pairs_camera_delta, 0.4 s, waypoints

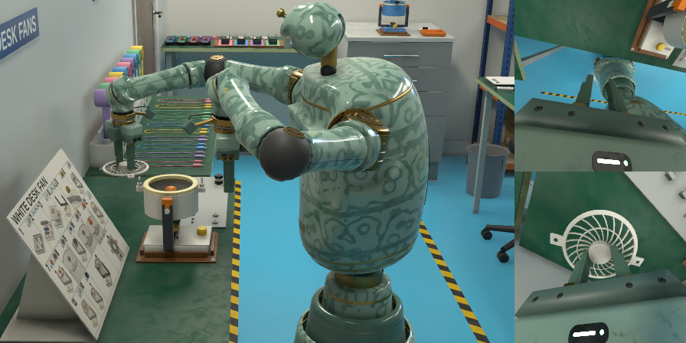R -382 -25 2169, -2 94 33, 77 23 -60, 37. L -60 26 1615, 0 94 34, 1 -34 94, 26. Base. Camera 807, 1 -94 -33

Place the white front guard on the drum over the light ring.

R: position x=+62 y=-10 z=-137 rotation rx=+0.4 ry=-23.8 rz=-8.6 grip=-37 | L: position x=+0 y=+0 z=+0 | base forward=+0 left=+0 turn_left=+0.0
